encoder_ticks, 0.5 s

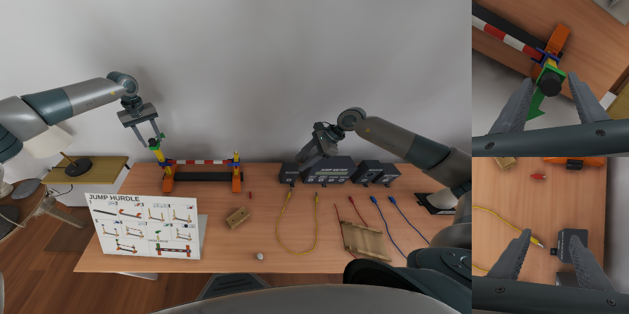R joints 46 68 -49 109 -90 77 -43, 540 -368 243, 9 37 -93, 97 -24 0, 61. L joints 91 37 -95 75 -89 86 -112, 720 287 299, 0 1 -100, -49 87 1, 55. Torso joints 828. Base. Head -9 48. Camera 134 -13 791, 66 -10 -75, -15 -99 0
2569,2821,1491,3286,1024,2925,1560,61,3079,2465,969,2906,1037,3028,772,55,828,0,0,2048,1950,2596

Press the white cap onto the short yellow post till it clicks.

2576,2824,1498,3292,1030,2936,1565,61,3092,2466,964,2909,1046,3034,774,55,853,0,0,2048,1949,2596
